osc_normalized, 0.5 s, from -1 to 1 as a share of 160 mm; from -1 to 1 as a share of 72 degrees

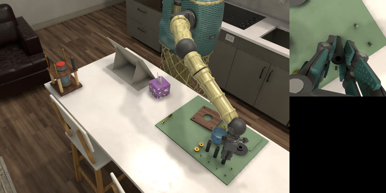R 935 -504 90, 1 0 -100, 69 -73 1, 17. Base. Camera 1391 -1300 1250, -63 38 -67, 51 86 1

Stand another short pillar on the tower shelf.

[-0.012, 0.000, 0.232, 0.000, 0.000, 0.000, 1.00, 0.000, 0.000, 0.000]
